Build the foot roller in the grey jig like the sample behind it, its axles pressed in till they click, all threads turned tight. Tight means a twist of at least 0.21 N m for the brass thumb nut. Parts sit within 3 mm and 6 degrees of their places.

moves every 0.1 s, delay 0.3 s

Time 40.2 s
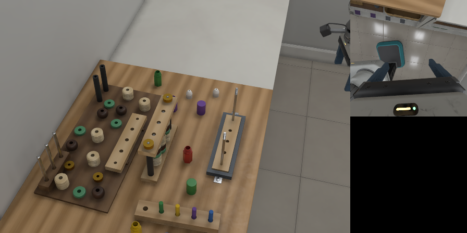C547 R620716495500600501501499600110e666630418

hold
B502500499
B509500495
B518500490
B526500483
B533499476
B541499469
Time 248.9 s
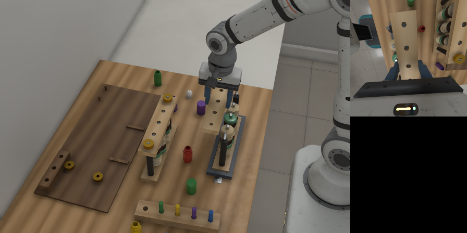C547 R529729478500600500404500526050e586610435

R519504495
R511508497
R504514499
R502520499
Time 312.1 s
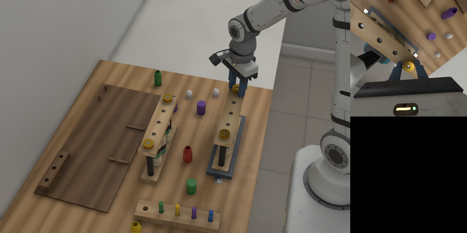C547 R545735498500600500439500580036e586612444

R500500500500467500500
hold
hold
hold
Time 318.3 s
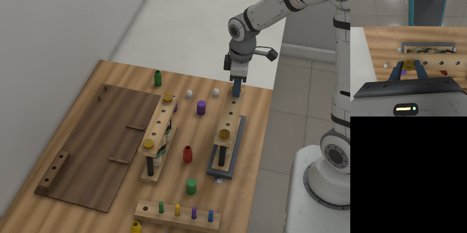C547 R545734498500600500493500400036e587612444

R500499500500443500500
R500500500500443500500
R500500500500443500500
R501500500500443500500
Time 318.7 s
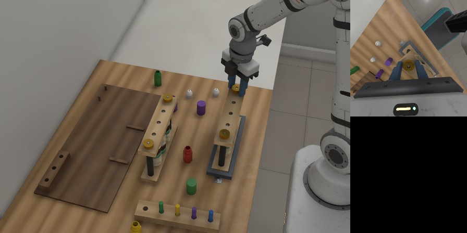C547 R545734498500600500569500427036e587612444

R500500500500443500500
R500500499500443500500
R500500500500443501500
R500500500499443501500
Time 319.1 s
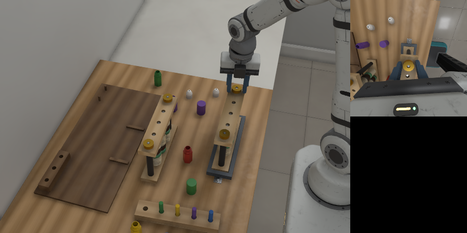C547 R545734498500600500600500501036e587612444

R500499500500443500500
R500500500500443500500
R500500500500443500500
R500500500500443500500
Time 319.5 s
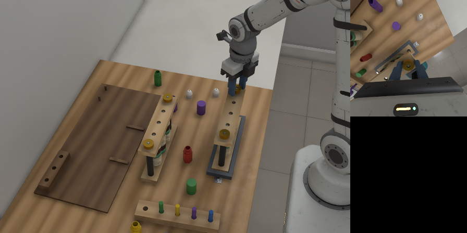C547 R545734498500600500567500574036e587612444

R500499500500443500500
R500499500500443501500
R500500500500443501500
R501500500500443500500
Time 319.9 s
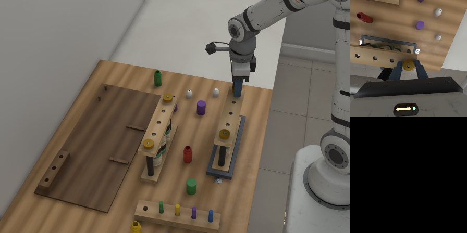C547 R545734498500600500492500600036e587612444

R500500500500443500500
R500500500500443501500
R500500500500443501500
R500500500500443500500
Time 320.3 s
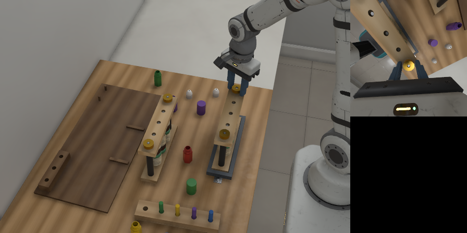C547 R545734498500600500421500562036e587612444

R500500500500455500500
R500500500500477500500
hold
hold
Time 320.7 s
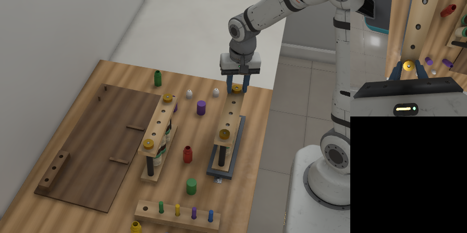C547 R545734498500600500401500484036e587612444

R500500500500501500464
hold
hold
hold
